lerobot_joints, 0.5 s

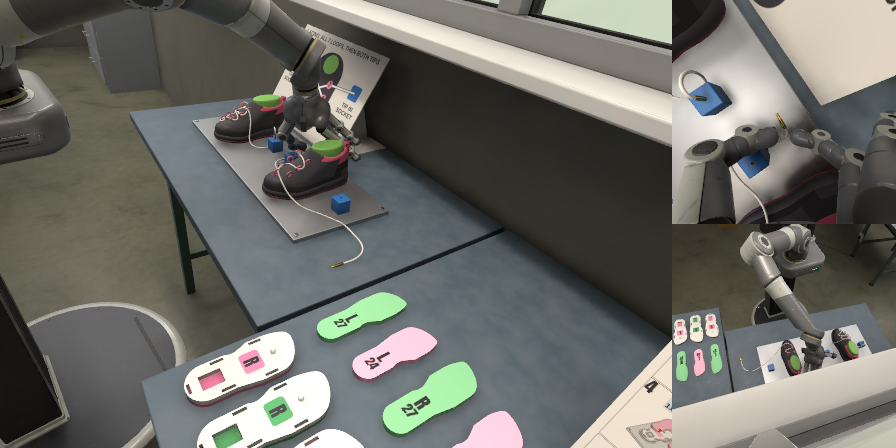R joints 61 66 62 97 132 -49 -103, 682 -134 46, 28 20 -94, 71 -70 6, 13, tips 0 -19 158, 30 122 159, 0 17 160, -30 124 157. Torso joints 754. Base. Camera 50 -923 532, 56 59 -58, 76 -64 9
{"j1.pos": 61.0, "j2.pos": 66.4, "j3.pos": 62.1, "j4.pos": 96.8, "j5.pos": 132.4, "j6.pos": -49.1, "j7.pos": -102.9, "grip.pos": 9, "thumb_x.pos": 0.0, "thumb_y.pos": -19.1, "thumb_z.pos": 158.1, "index_x.pos": 30.3, "index_y.pos": 122.1, "index_z.pos": 159.3, "middle_x.pos": 0.0, "middle_y.pos": 17.4, "middle_z.pos": 160.3, "ring_x.pos": -30.3, "ring_y.pos": 124.4, "ring_z.pos": 156.7, "t1.pos": 754.4, "forward.pos": 0.0, "left.pos": 0.0, "turn_left.pos": 0.0}

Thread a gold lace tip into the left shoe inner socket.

{"j1.pos": 63.4, "j2.pos": 69.4, "j3.pos": 63.5, "j4.pos": 96.5, "j5.pos": 132.4, "j6.pos": -47.1, "j7.pos": -106.2, "grip.pos": 9, "thumb_x.pos": 0.0, "thumb_y.pos": -19.3, "thumb_z.pos": 158.5, "index_x.pos": 30.3, "index_y.pos": 126.1, "index_z.pos": 155.3, "middle_x.pos": 0.0, "middle_y.pos": 17.3, "middle_z.pos": 160.4, "ring_x.pos": -30.3, "ring_y.pos": 125.1, "ring_z.pos": 156.4, "t1.pos": 754.4, "forward.pos": 0.0, "left.pos": 0.0, "turn_left.pos": 0.0}
